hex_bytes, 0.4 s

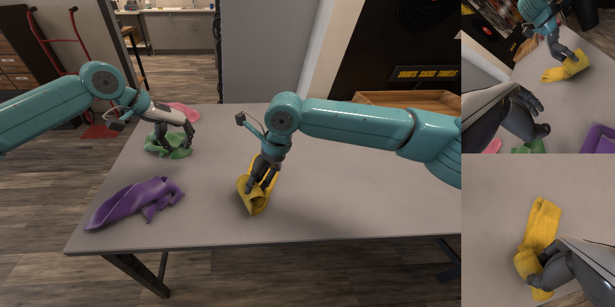R 57 396 287, -49 75 -44, 56 66 51, 8, tips 15 30 125, 21 54 126, 4 53 126. L -147 328 384, 0 100 0, -89 0 -46, 26, tips 15 -26 124, 21 -67 125, 4 -67 125. Base. Head 0 43. Camera 1281, 0 68 73, 100 0 0

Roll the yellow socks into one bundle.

8358F67EFA3F6B06E4FFF800800800800800800800800800800800800800800800BAD800800800800800800800800800800800800800800
